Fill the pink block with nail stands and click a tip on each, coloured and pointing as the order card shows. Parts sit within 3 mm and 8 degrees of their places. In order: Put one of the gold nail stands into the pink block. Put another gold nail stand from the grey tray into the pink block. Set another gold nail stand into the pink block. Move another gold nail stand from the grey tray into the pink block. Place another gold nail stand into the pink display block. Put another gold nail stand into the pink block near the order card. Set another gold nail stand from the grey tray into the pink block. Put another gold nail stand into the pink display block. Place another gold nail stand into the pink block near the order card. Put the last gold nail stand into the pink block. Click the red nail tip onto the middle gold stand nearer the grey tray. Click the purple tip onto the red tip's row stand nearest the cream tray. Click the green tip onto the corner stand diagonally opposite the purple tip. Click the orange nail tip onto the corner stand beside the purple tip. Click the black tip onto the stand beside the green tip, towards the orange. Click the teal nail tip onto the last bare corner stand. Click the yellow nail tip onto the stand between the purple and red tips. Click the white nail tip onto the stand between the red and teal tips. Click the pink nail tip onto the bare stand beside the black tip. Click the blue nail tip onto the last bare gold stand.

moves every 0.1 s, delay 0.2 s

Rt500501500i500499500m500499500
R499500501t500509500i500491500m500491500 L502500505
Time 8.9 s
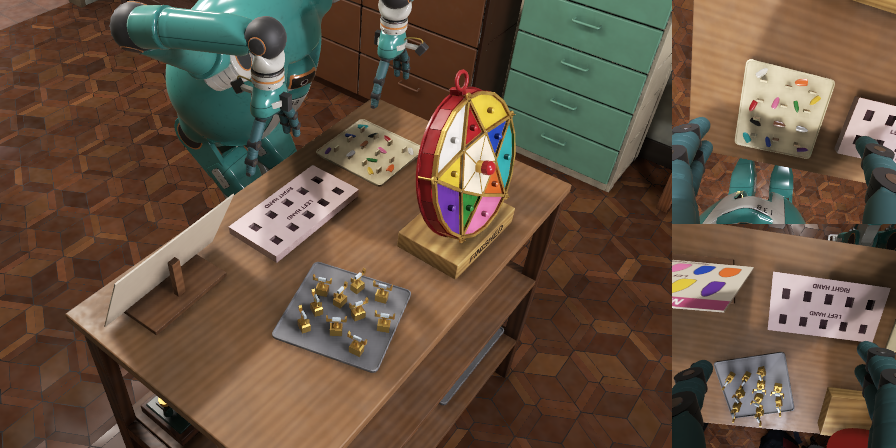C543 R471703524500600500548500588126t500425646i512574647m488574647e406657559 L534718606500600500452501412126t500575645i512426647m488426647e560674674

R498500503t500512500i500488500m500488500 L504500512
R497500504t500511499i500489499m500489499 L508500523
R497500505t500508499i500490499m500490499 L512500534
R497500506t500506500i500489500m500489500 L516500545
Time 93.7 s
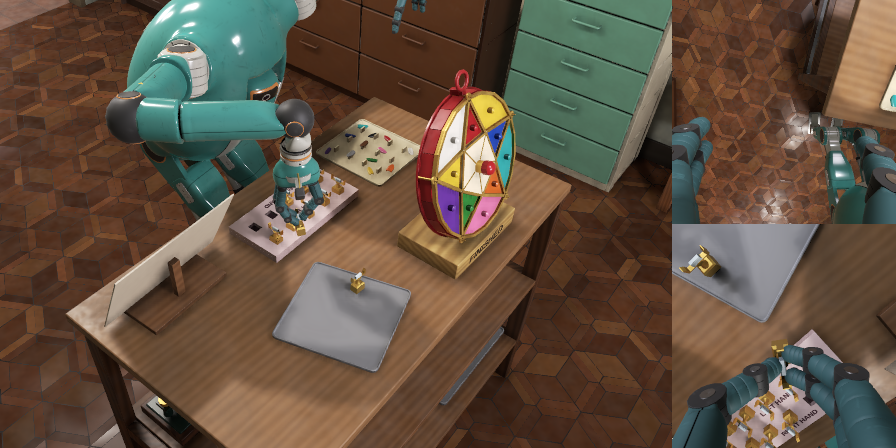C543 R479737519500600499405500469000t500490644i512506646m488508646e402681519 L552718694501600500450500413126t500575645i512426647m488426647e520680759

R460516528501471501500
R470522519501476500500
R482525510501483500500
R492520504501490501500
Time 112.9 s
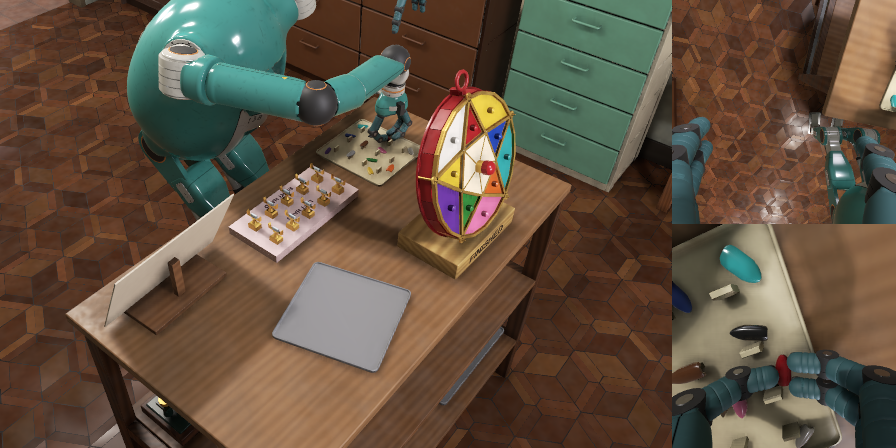C543 R538770624500600500583500556007t500487629i512511630m488511631e492703565 L552718694501600500450501413126t500575645i512426647m488426647e520680759

Rm500497498
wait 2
R500500500t500502499i500499499m500498499
Rt500500501i500499500m500500501
Rt500498500i500502500m500502500
Rt500497500i500503500m500503500
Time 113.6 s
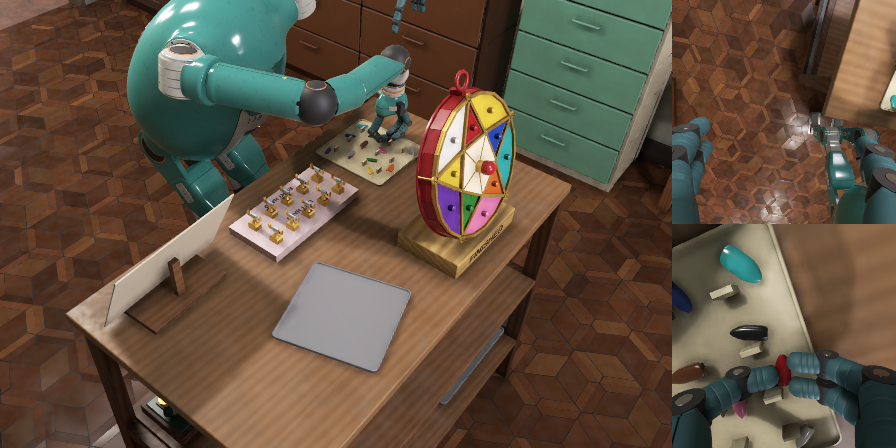C543 R538770624500600500583500556007t500487630i512510631m488511631e492703565 L552718695501600500450501413126t500575645i512426647m488426647e520680759

Rt500493500i500508500m500507500
Rt500495500m500506500
hold
hold
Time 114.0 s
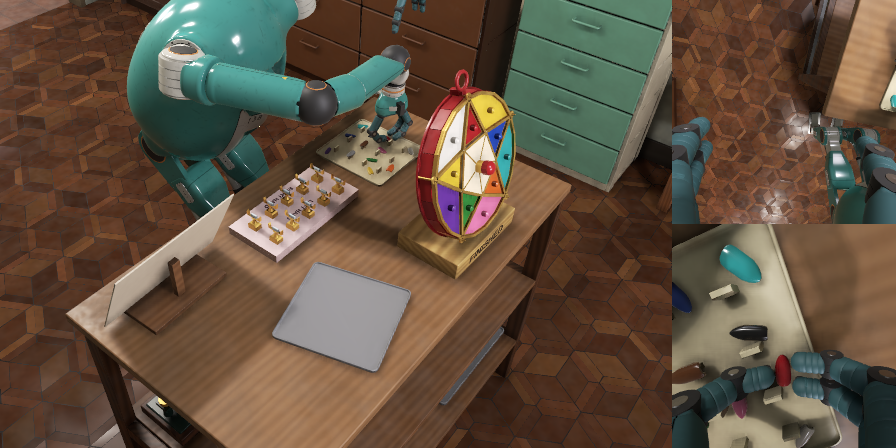C543 R538770624500600500583500556019t500481630i512517630m488517631e492703565 L552718694501600500450501413126t500575645i512426647m488426647e520680759

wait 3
Ri500502501
R500499499
R500496499
R500491500i500501500
R500488501i500499500
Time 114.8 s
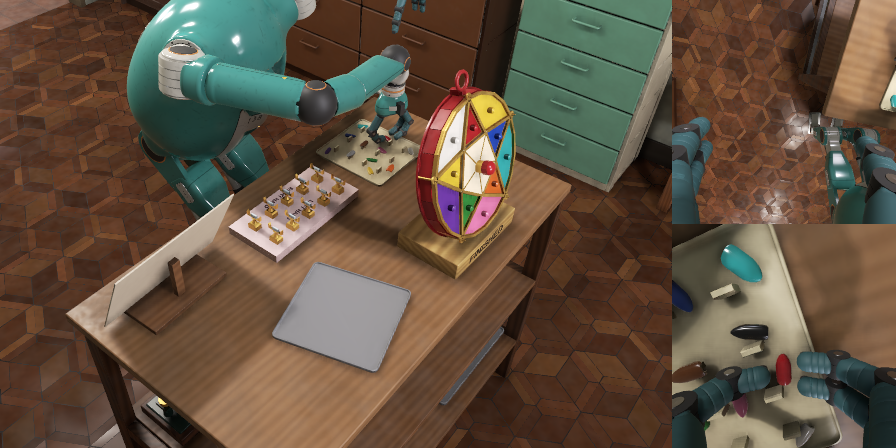C543 R538768623500600500583500556021t500480630i512519631m488518631e492703565 L552718694501600500450501413126t500575645i512426647m488426647e520680759

R500490500
R500495500
hold
hold
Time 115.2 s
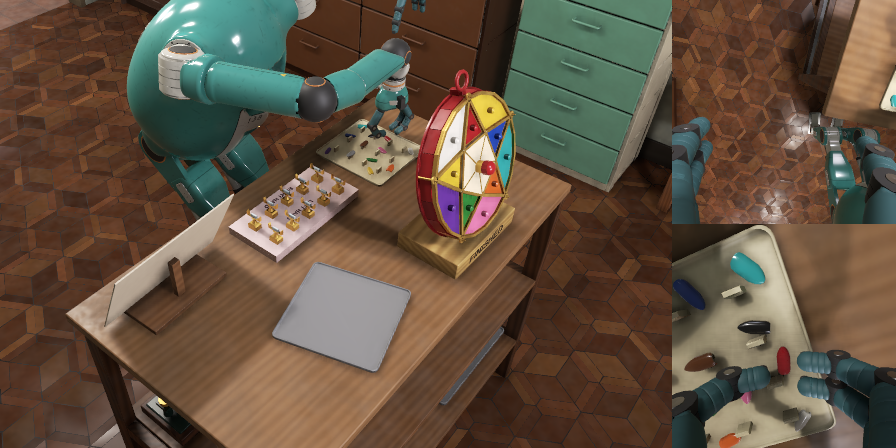C543 R538765624500600500583500556021t500480630i512518631m488518631e492701565 L552718694501600500450501413126t500575645i512426647m488426647e520680759

R500498500t500496500i500504500m500504500
R500494500t500490500i500510499m500510499
R500491500t500491500
R499491500i500506500
R500491500
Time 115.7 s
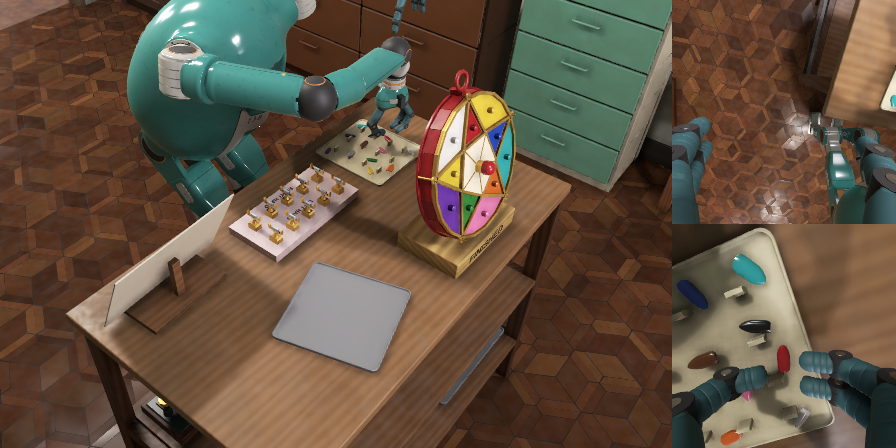C543 R538763624500600500583500556036t500473630i512525630m488526631e492700565 L552718694501600500450501413126t500575645i512426647m488426647e520680759

R500491500
R500492500
R500494500
hold
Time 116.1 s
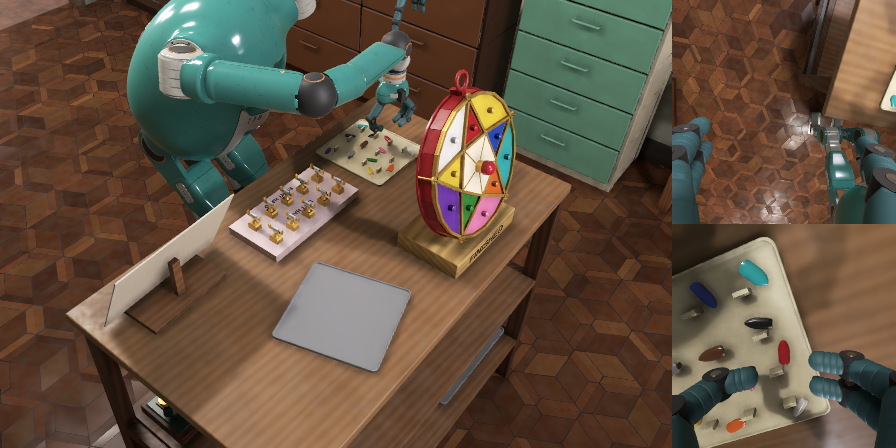C543 R538759624500600500583500556040t500470630i512527631m488528630e491698565 L552718694501600500450501413126t500575645i512426647m488426647e520680759

hold
hold
R500505500t500507500i500491500m500492500
R500509500i500489500m500488500
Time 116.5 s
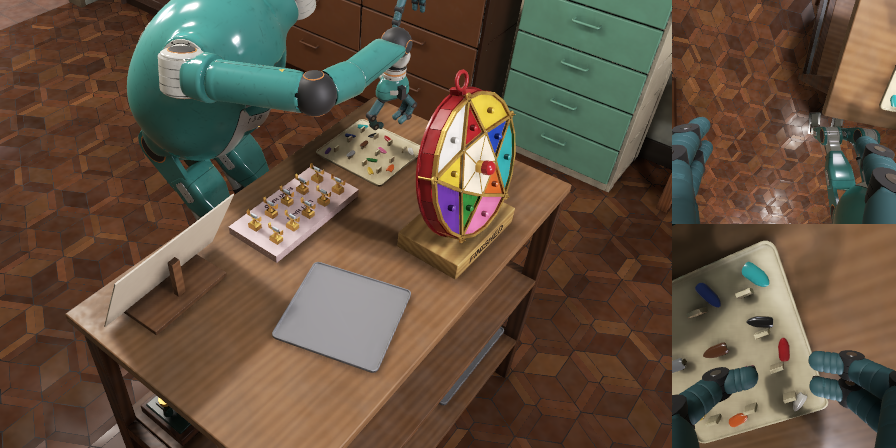C543 R538758624500600500583500556040t500470630i512527631m488528630e491697565 L552718694501600500450501413126t500575645i512426647m488426647e520680759

R501512500i500495500
R501513500i500495500m500495500
R501512500t500501500m500498500
R501509500t500502500
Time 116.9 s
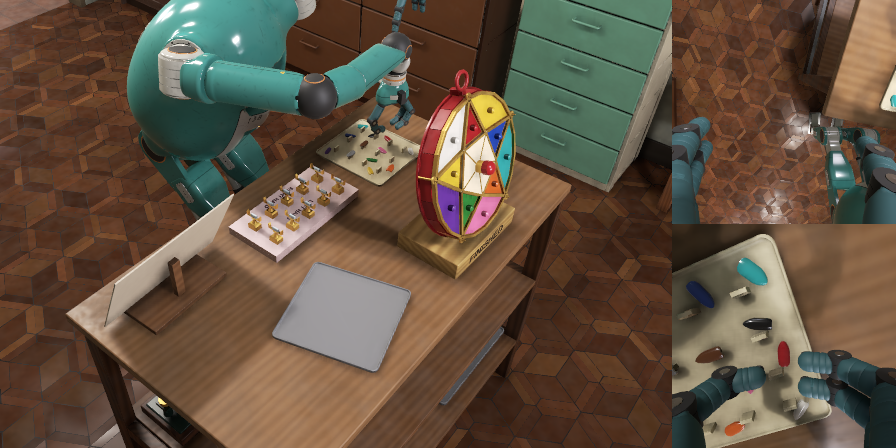C543 R538763624500600500583500556023t500477630i512518631m488517630e492700565 L552718694501600500450501413126t500575645i512426647m488426647e520680759

R500505500t500504499
Rt500502499i500498499m500498500
Rt500507496i500494497m500494497
Rt500502499i500499499m500499499
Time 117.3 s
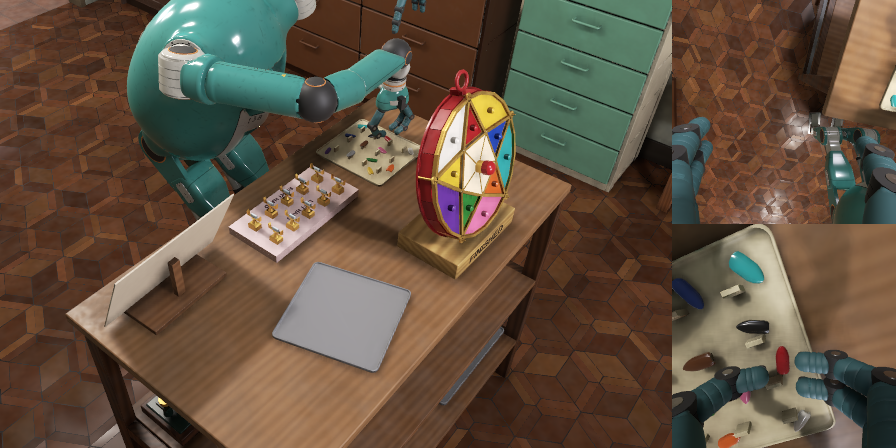C543 R538765624500600500583500556018t500481629i512516630m488516630e492701565 L552718694501600500450501413126t500575645i512426647m488426647e520680759

Rt500501501i500502501m500502501
R500505499m500503502
R500510499500499499500
R500510499
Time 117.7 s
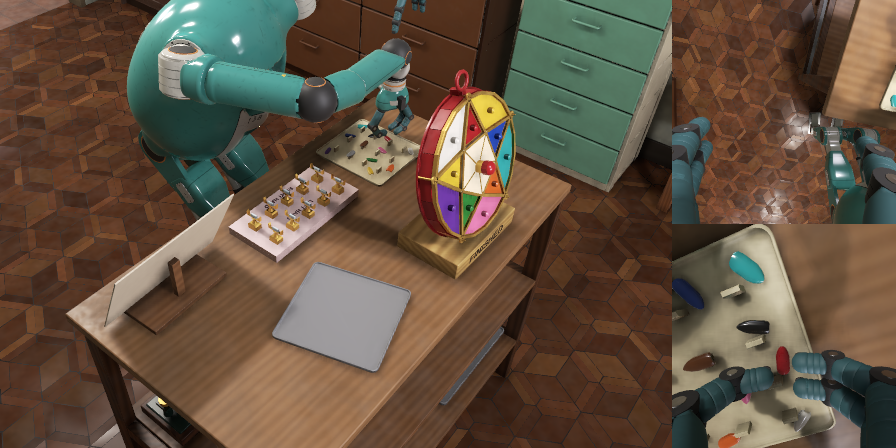C543 R538766623500600500583500556016t500483629i512516630m488516630e492702565 L552718695501600500450501413126t500575645i512426647m488426647e520680759

R501507500
R500505500
R500503500
hold
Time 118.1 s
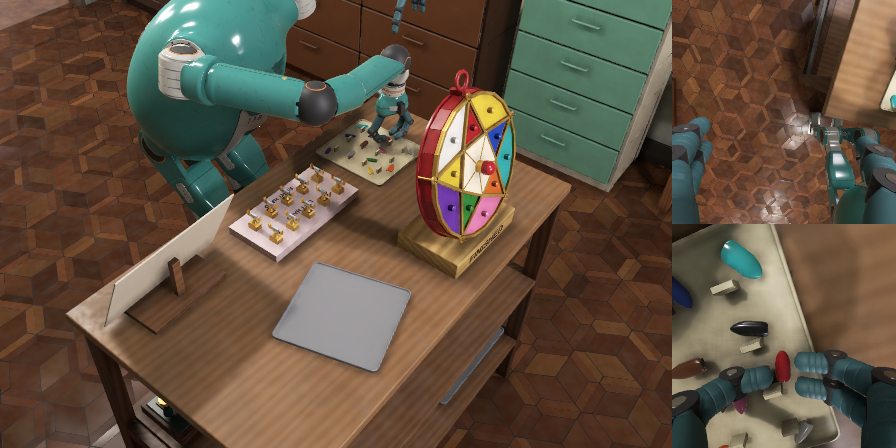C543 R539770623500600500582500557017t500482629i512516631m488516631e492704565 L552718695501600500450501413126t500575645i512426647m488426647e520680759

R500501500
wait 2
Rt500506500i500495500m500495500
hold
Rt500505500m500495500
Rt500504500i500495500m500495500
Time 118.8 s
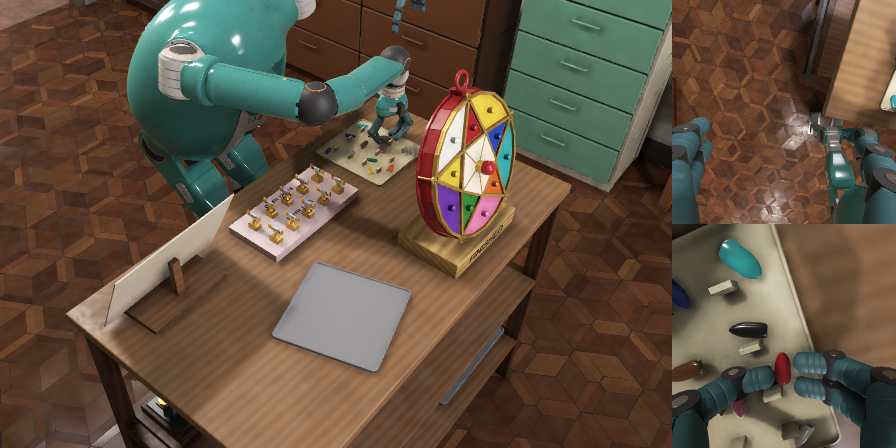C543 R539770623501600500582500557008t500487629i512512630m488512631e492704565 L552718694501600500450501413126t500575645i512426647m488426647e520680759

Rt500499499i500499500m500499499
R500501500t500501498i500498499m500498498
Rt500502497
Rt500503498i500498499m500497499
hold
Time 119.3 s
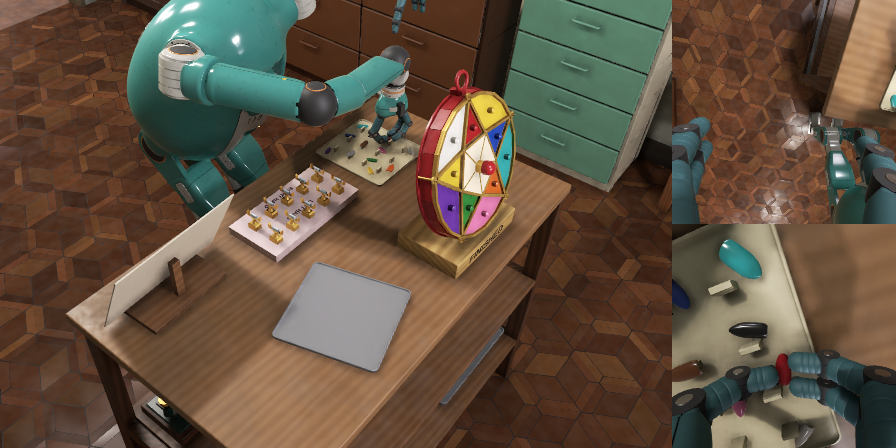C543 R539770623501600500582500557007t500487629i512511630m488511630e492704565 L552718695501600500450501413126t500575645i512426647m488426647e520680759

R500501500
hold
hold
hold
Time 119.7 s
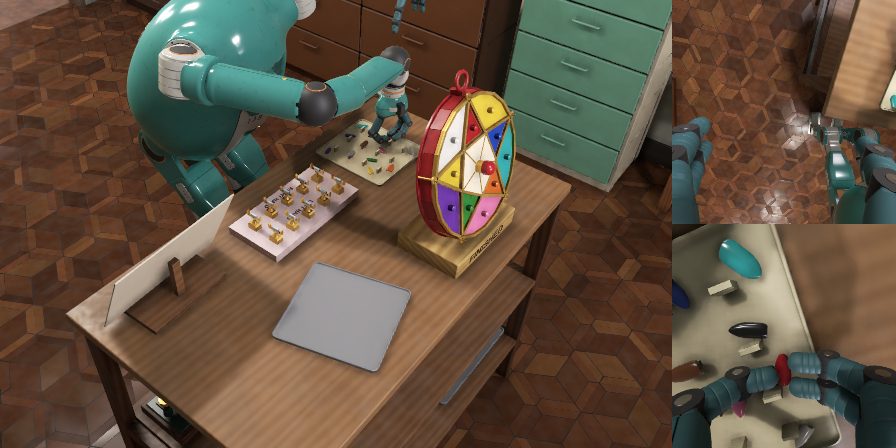C543 R539770623501600500582499557007t500487629i512511630m488511631e492704565 L552718694501600500450501413126t500575645i512426647m488426647e520680759

hold
R500498500
R500496500
R500493500500503500500
R500489499500508501500
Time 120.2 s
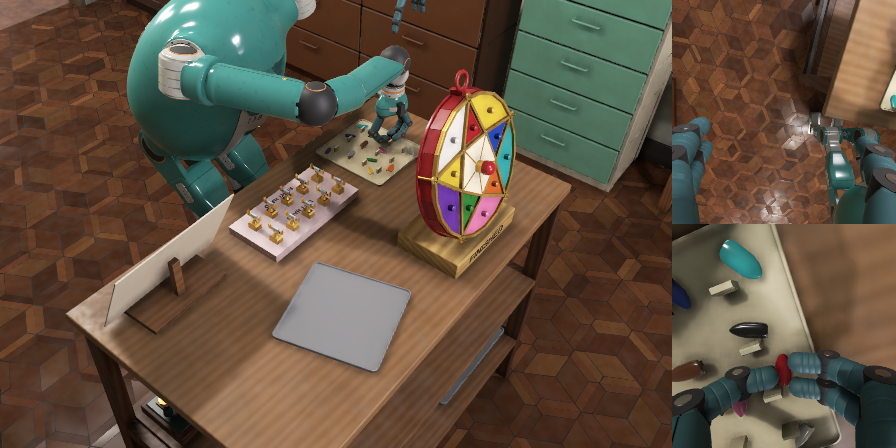C543 R539769623500600500583500556007t500487629i512511630m488511631e492703565 L552718694501600500450501413126t500575645i512426647m488426647e520680759

R498484497500515501500
R496480493500522500500
R491479485500529500500
R485479477500534500500
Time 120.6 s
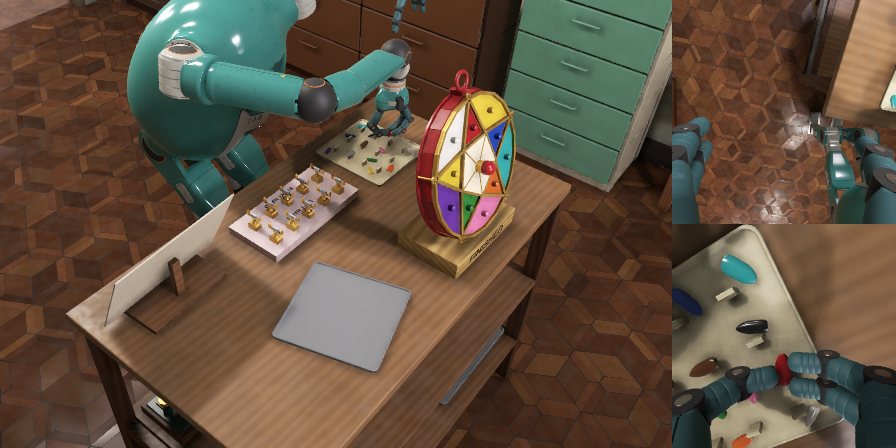C543 R537761621500600500595500532007t500487629i512511630m488511631e491700563 L552718695501600500450500413126t500575645i512426647m488426647e520680759

R479481468500537500500
R475484461500539500500
R472487455500539501500
R469489451500539501500e463489457
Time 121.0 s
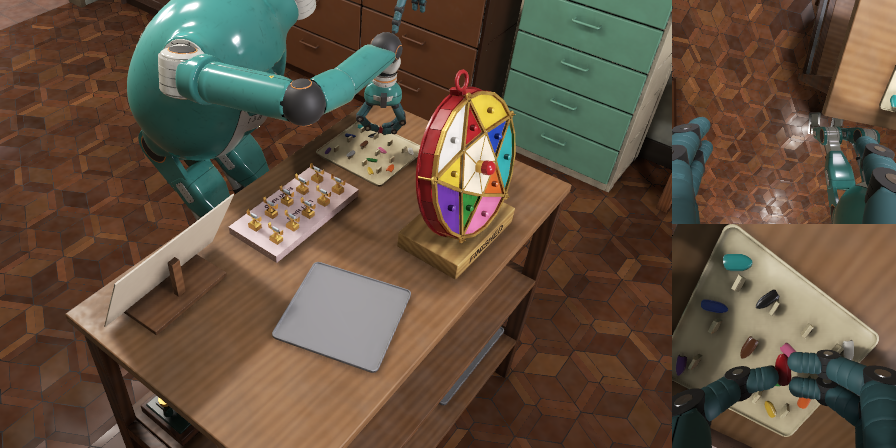C543 R527754606501600500597499476007t500487629i512511630m488511631e482694549 L552718694501600500450500413126t500575645i512426647m488426647e520680759

R467492449500539501500e457487458
R467493448500538500500
R467494448500538500500
R466497448500538501500
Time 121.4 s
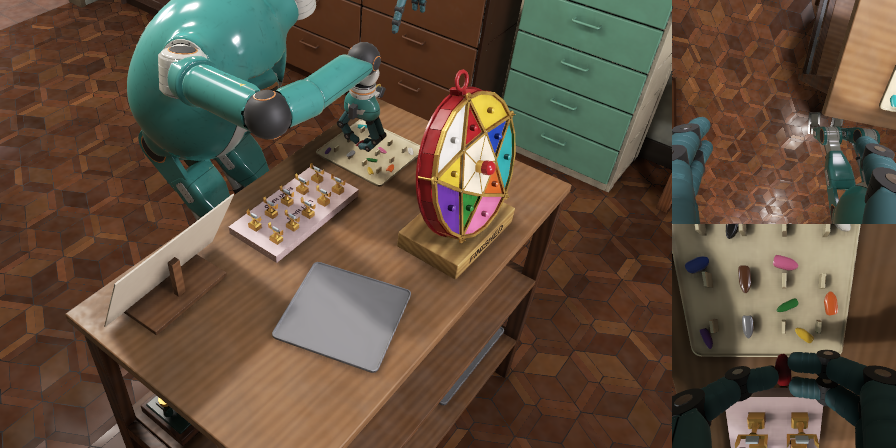C543 R515750587501600500573499431007t500487629i512511630m488511631e463689531 L552717694501600500450500413126t500575645i512426647m488426647e520679759

R467497448500538501500
R468498450500538501500
R471500454500539500500e448492486
R474502458500539500500
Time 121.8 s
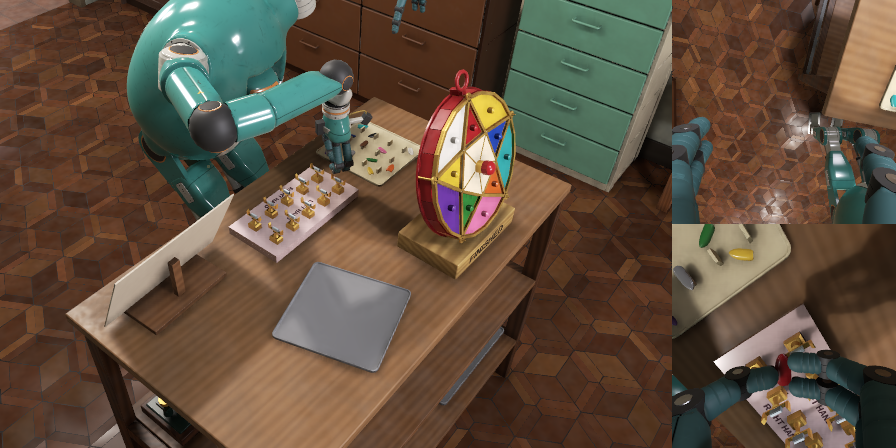C543 R499749564500600500523500403007t500487629i512511630m488511631e439688519 L552718694501600500450500413126t500575645i512426647m488426647e520679759

R477503464500538501500
R481505471500537501500
R488507480500533500500
R494508489500527500500
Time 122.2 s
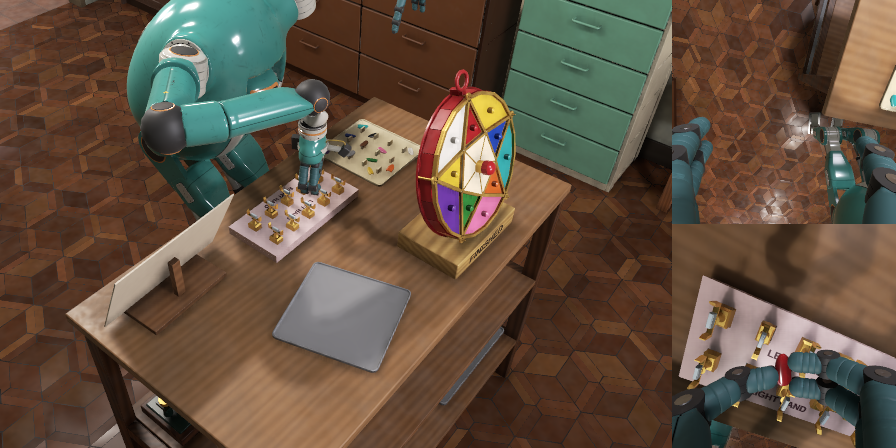C543 R489750548500600501465501406007t500487629i512511630m488511631e421686517 L552718694501600500450500413126t500575645i512426647m488426647e520679759

R497506495499518500500
R499505499499511500500
R500503500500506500500t500503499i500497498
hold
